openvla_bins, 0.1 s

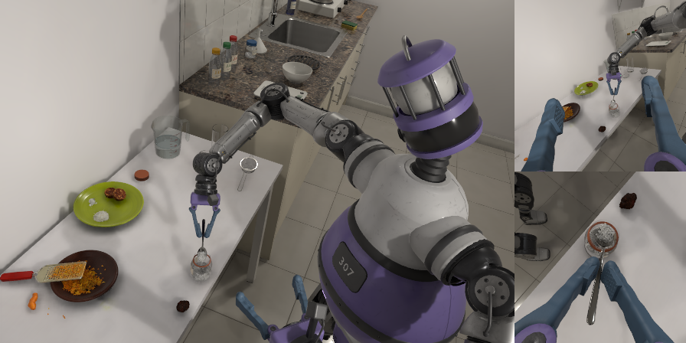R -164 186 1285, -7 100 7, -99 -6 -13, 5. L 24 222 782, -39 -55 74, 92 -18 36, 100. Camera 1067, 12 -78 -61

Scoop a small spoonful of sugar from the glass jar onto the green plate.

128 127 130 114 127 127 0 128 128 128 128 128 128 255
